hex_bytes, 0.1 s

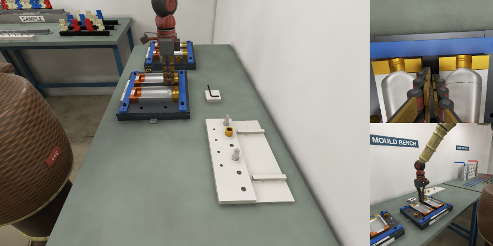R -67 405 714, -1 100 0, 2 0 -100, 2. Camera 481, 0 67 74, 100 1 0

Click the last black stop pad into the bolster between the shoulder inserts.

8067FB802800800800F9C
